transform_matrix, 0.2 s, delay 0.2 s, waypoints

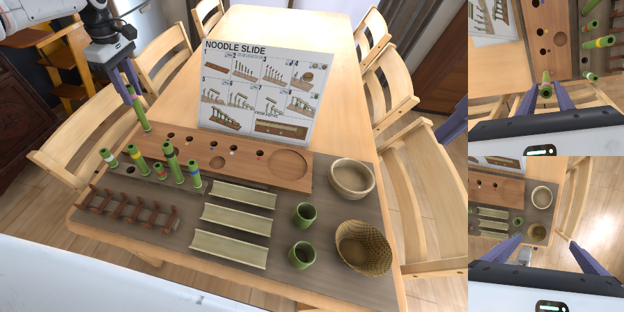R 409 -285 1073, 0 0 -100, 0 -100 0, 128. L 591 451 888, 0 0 -100, -100 1 0, 41. Base. Head 14 52. Camera 143 18 1279, 60 15 -79, 24 -97 0
right matrix: 1.000 0.000 0.001 0.409 0.000 -1.000 0.000 -0.285 0.001 0.000 -1.000 1.073; gripper: 0.128
left matrix: -0.011 -1.000 0.001 0.591 -1.000 0.011 0.002 0.451 -0.002 -0.001 -1.000 0.888; gripper: 0.041
base: 0.000 0.000 0.000
head: 0.246 0.907

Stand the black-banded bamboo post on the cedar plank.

left matrix: -0.008 -1.000 -0.002 0.591 -1.000 0.008 -0.001 0.451 0.001 0.002 -1.000 0.898; gripper: 0.050
head: 0.247 0.905
